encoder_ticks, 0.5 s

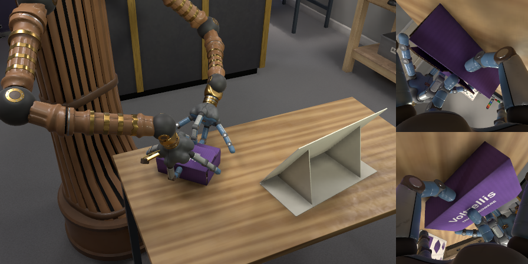R joints 55 69 -108 98 92 -62 -63, 613 -153 68, -10 46 -88, -20 86 47, 39, tips 0 -29 162, 136 0 165, 0 29 161, -137 0 165. L joints 62 49 -113 105 79 -33 -43, 585 -33 59, 19 -81 -55, -12 54 -83, 26, tips 0 21 163, 146 0 158, 0 -24 164, -146 0 157. Torso joints 402. Base. Camera 1301 -1022 1010, -47 66 -59, 82 58 0
2673,2836,825,3162,3093,1346,1326,39,0,-29,162,136,0,165,0,29,161,-137,0,165,2748,2606,763,3239,2944,1668,1564,26,0,21,163,146,0,158,0,-24,164,-146,0,157,402,0,0,2048

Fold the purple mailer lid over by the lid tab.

2672,2834,823,3159,3091,1347,1325,49,0,-33,163,146,0,157,1,35,164,-146,0,157,2743,2605,761,3232,2936,1665,1569,11,0,21,163,146,0,158,0,-12,158,-146,0,157,402,0,0,2048
